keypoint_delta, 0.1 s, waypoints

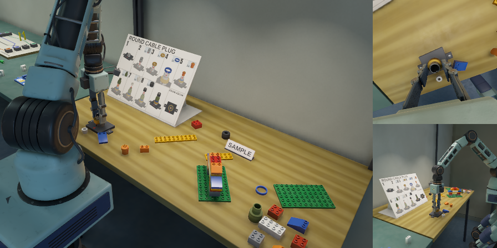R -303 606 1034, 0 100 0, 68 0 -73, 42. Base. Camera 661, 3 52 86, 100 -6 0

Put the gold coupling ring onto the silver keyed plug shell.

R500504500504500496496500504 B500500500
